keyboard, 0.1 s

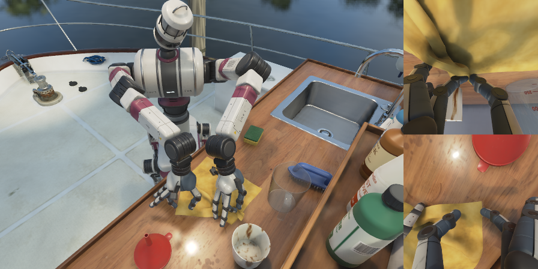R -67 721 412, -1 97 -25, -99 2 11, 37, tips 0 -28 145, 23 100 131, 0 26 147, -23 100 131. L 118 731 412, 27 90 -35, 81 -2 58, 0, tips 0 6 146, 23 -77 145, 0 -11 148, -23 -83 143. Camera 762, 0 69 73, 100 0 0

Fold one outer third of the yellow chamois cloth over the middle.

R> x1
